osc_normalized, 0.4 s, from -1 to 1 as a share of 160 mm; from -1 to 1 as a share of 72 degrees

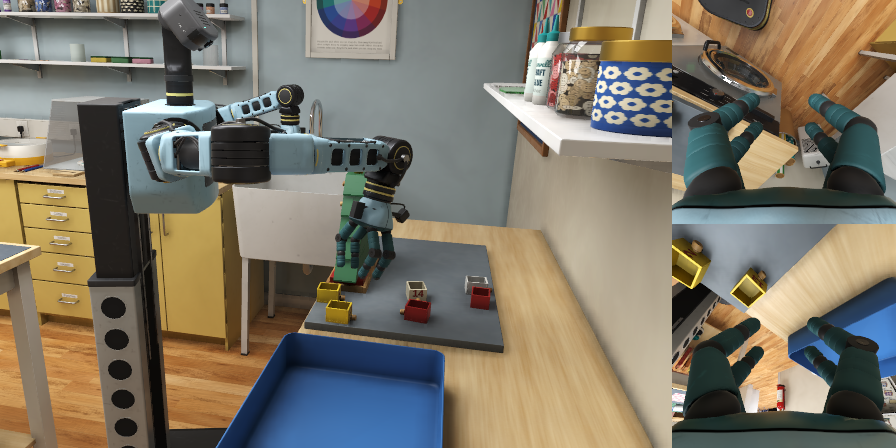R 441 -334 1032, -24 -16 -96, 54 -84 0, 48, tips 18 -32 131, 19 32 131, -19 32 131, -19 -32 131. L 303 399 1081, -1 0 -100, -30 95 0, 50, tips 19 33 131, 19 -33 131, -19 -33 131, -19 33 131. Base. Camera 313 -1292 1417, 8 95 -30, 100 -8 2

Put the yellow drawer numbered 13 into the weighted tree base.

[0.027, 0.164, -0.249, 0.009, -0.027, -0.445, 0.14, 0.000, 0.000, 0.000, 0.000, 0.000, 0.000, 0.000, 0.000, 0.000, 0.000, 0.000, 0.000, 0.000, 0.000, 0.000, 0.000, 0.000, 0.000, 0.13, 0.000, 0.000, 0.000, 0.000, 0.000, 0.000, 0.000, 0.000, 0.000, 0.000, 0.000, 0.000, 0.000, 0.000, 0.000]
